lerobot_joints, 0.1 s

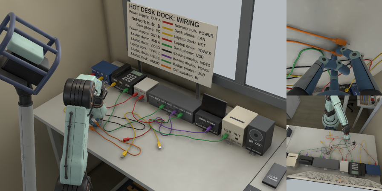R joints -36 6 111 1 41 -41, 373 292 15, 6 22 -97, 25 94 23, 20, tips 0 28 102, 11 6 147, -10 7 147. Torso joints 41. Base. Camera -497 -860 1179, 59 56 -58, 65 -76 -7
{"j1.pos": -35.9, "j2.pos": 6.2, "j3.pos": 111.0, "j4.pos": 0.6, "j5.pos": 41.1, "j6.pos": -41.3, "grip.pos": 14, "thumb_x.pos": 0.0, "thumb_y.pos": 28.5, "thumb_z.pos": 102.3, "index_x.pos": 11.5, "index_y.pos": 6.3, "index_z.pos": 147.1, "middle_x.pos": -10.5, "middle_y.pos": 6.8, "middle_z.pos": 147.4, "t1.pos": 41.3, "forward.pos": 0.0, "left.pos": 0.0, "turn_left.pos": 0.0}

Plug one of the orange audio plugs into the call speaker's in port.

{"j1.pos": -36.0, "j2.pos": 6.0, "j3.pos": 110.5, "j4.pos": 0.5, "j5.pos": 41.8, "j6.pos": -40.6, "grip.pos": 14, "thumb_x.pos": 0.0, "thumb_y.pos": 28.8, "thumb_z.pos": 102.7, "index_x.pos": -11.1, "index_y.pos": 5.0, "index_z.pos": 135.4, "middle_x.pos": 11.7, "middle_y.pos": 5.8, "middle_z.pos": 135.9, "t1.pos": 41.3, "forward.pos": 0.0, "left.pos": 0.0, "turn_left.pos": 0.0}
